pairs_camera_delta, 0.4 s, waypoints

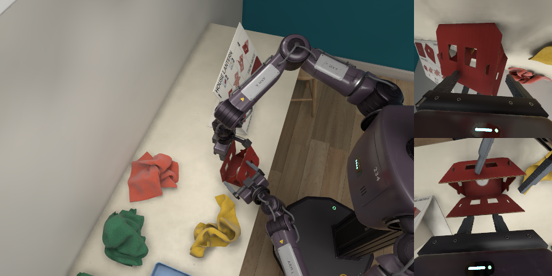R 72 59 1139, 7 51 86, -39 80 -44, 42. L 121 141 1123, -49 -44 75, -73 68 -8, 108. Base. Camera 1130, -7 -51 -86

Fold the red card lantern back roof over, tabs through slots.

R: position x=+40 y=+14 z=-8 rotation rx=-0.1 ry=+0.3 rz=-0.2 | L: position x=+0 y=+0 z=+0 rotation rx=-0.1 ry=-0.1 rz=-0.1 grip=-1 | base forward=+0 left=+0 turn_left=+0.0
